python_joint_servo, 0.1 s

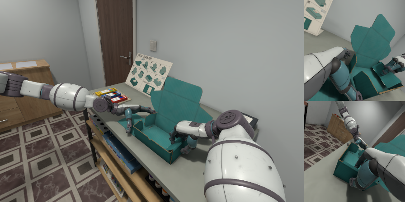R joints 69 36 -45 78 100 -78 -69, 748 -146 50, 0 22 -98, -6 97 22, 20, tips 22 33 153, 22 88 155, 9 57 77. L joints 62 50 -66 98 82 -9 47, 738 78 35, 5 -90 -44, -100 -3 -5, 119, tips 22 38 137, 30 -153 137, 6 -153 138. Torso joints 499. Base. Camera 347 -378 509, 61 63 -48, 74 -67 5
right.servo_j([1.204, 0.630, -0.783, 1.359, 1.747, -1.362, -1.211])
right.gripper.move(0.020)
right.move_thumb(0.022, 0.033, 0.153)
right.move_index(0.022, 0.088, 0.155)
right.move_middle(0.009, 0.057, 0.077)
left.servo_j([1.080, 0.874, -1.147, 1.703, 1.429, -0.154, 0.826])
left.gripper.move(0.119)
left.move_thumb(0.022, 0.038, 0.137)
left.move_index(0.030, -0.153, 0.137)
left.move_middle(0.006, -0.153, 0.138)
torso.move(0.499)
base.move(0.000, 0.000, 0.000)

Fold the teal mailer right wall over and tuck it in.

right.servo_j([1.205, 0.628, -0.789, 1.351, 1.741, -1.369, -1.207])
right.gripper.move(0.005)
right.move_thumb(0.022, 0.035, 0.153)
right.move_index(0.022, 0.086, 0.155)
right.move_middle(0.009, 0.057, 0.078)
left.servo_j([1.083, 0.873, -1.145, 1.702, 1.425, -0.157, 0.829])
left.move_index(0.030, -0.152, 0.137)
torso.move(0.498)
